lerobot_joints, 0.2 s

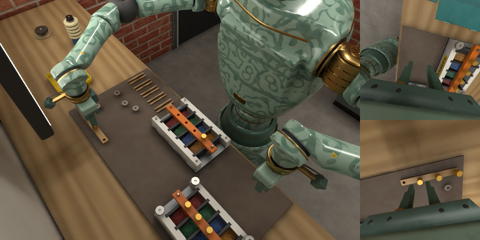R joints 103 28 -100 59 -115 100 1, 641 -241 889, 0 0 -100, -1 -100 0, 30. L joints 110 67 -93 128 132 -112 7, 404 282 955, 0 0 -100, 100 0 0, 36. Torso joints 252. Base. Camera 737 325 1597, -37 -43 -82, -76 65 1
{"right_j1.pos": 102.6, "right_j2.pos": 28.0, "right_j3.pos": -99.5, "right_j4.pos": 59.4, "right_j5.pos": -115.3, "right_j6.pos": 99.6, "right_j7.pos": 0.9, "right_grip.pos": 27, "left_j1.pos": 109.9, "left_j2.pos": 67.4, "left_j3.pos": -92.6, "left_j4.pos": 127.8, "left_j5.pos": 132.5, "left_j6.pos": -112.4, "left_j7.pos": 7.1, "left_grip.pos": 33, "t1.pos": 252.3, "forward.pos": 0.0, "left.pos": 0.0, "turn_left.pos": 0.0}

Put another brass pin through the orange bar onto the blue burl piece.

{"right_j1.pos": 102.3, "right_j2.pos": 28.0, "right_j3.pos": -99.5, "right_j4.pos": 59.5, "right_j5.pos": -115.4, "right_j6.pos": 99.3, "right_j7.pos": 1.2, "right_grip.pos": 27, "left_j1.pos": 109.9, "left_j2.pos": 67.4, "left_j3.pos": -92.6, "left_j4.pos": 127.8, "left_j5.pos": 132.5, "left_j6.pos": -112.4, "left_j7.pos": 7.1, "left_grip.pos": 33, "t1.pos": 252.3, "forward.pos": -0.1, "left.pos": 0.0, "turn_left.pos": 0.0}
